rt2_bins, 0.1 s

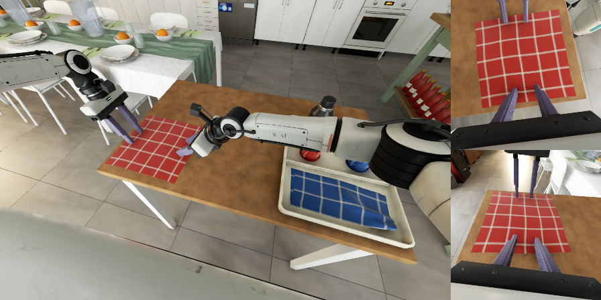R 475 248 19, 13 69 -71, 98 -18 0, 47. L 483 455 18, -1 -26 -97, -100 4 0, 47. Base. Head 14 52. Camera 143 19 479, 60 15 -78, 25 -97 0

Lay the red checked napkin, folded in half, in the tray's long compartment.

0 128 128 127 128 128 128 161 128 128 128 128 128 128 162 128 128 128 128 128
